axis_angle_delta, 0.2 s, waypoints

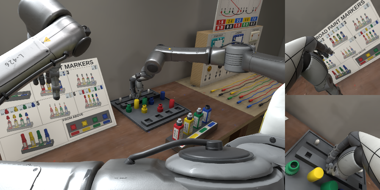R 812 -206 47, 0 0 -100, 100 -2 0, 5, tips 17 39 135, 26 58 136, 7 62 136, -11 44 70. L 635 228 274, 0 0 -100, -100 0 0, 104, tips 9 10 133, 25 -112 135, 7 -113 135, -11 -113 131. Base. Camera 41 371 530, 70 -56 -44, -61 -79 3

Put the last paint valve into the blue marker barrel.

right position: 0.1 0.0 1.0; gripper: 0.0; thumb: 0.1 0.8 -0.3; index: -0.1 -0.3 -0.2; middle: 0.0 -0.5 -0.2; ring: 0.0 0.0 -0.2
left position: 0.0 0.0 0.0; rotation: 0.20 -0.98 -0.07 0.1
base: 0.0 0.0 0.0
